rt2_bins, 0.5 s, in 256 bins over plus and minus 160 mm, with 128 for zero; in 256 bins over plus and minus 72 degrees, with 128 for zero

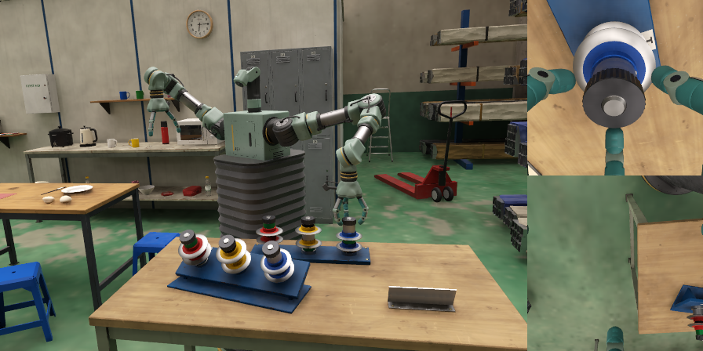R 372 -256 463, 0 0 -100, 0 100 0, 142, tips 0 -82 147, 71 41 147, -71 41 147. L 120 586 149, 0 0 -100, -69 -73 0, 69, tips 0 42 146, 35 -25 146, -36 -21 146. Base. Camera 1341 1416 647, -68 -70 -21, -71 70 -5

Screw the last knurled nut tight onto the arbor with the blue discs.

0 128 128 128 128 128 128 0 128 128 128 128 128 128 128 128 128 127 129 132 128 128 128 136 128 128 128 127 129 128 129 129 129 128 128 128
